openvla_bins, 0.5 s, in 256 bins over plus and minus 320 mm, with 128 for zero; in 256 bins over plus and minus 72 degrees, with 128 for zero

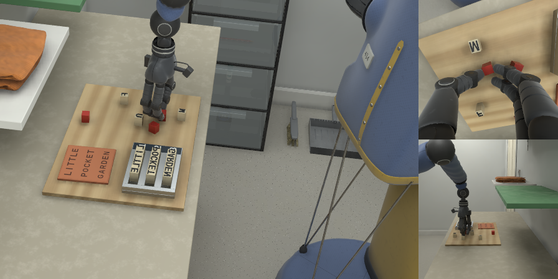R -137 -85 1912, -10 79 60, -40 52 -75, 16, tips 0 -20 177, 15 19 179, -15 18 178. Base. Camera 1148, 9 -79 -61

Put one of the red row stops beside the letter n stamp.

129 121 121 128 127 127 1 128 130 127 128 126 127 128 126 128 128 128 128
